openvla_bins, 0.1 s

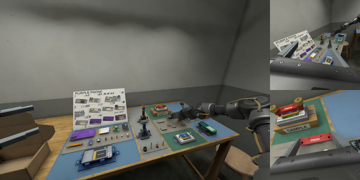R 349 234 818, -20 36 91, 97 -8 24, 103. L -373 104 324, 64 -17 75, 70 53 -48, 110. Base. Camera 509, 0 -95 -31

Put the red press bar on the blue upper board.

128 119 116 128 128 128 215 128 128 128 128 128 128 255 128 128 128
